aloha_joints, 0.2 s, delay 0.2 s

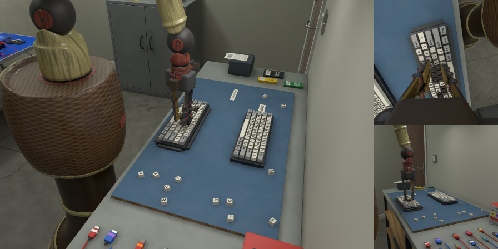R joints 0 7 46 111 3 15 113, 417 3 76, 0 1 -100, -90 43 0, 28. Torso joints 328. Base. Camera 531 -876 657, -9 82 -57, 99 11 0
[0.004, 0.126, 0.803, 1.942, 0.050, 0.265, 1.966, 0.21, 0.328, 0.000, 0.000, 0.000]

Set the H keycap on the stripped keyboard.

[0.306, 0.116, 0.805, 1.961, 0.001, 0.252, 1.913, 0.21, 0.328, 0.000, 0.000, 0.000]
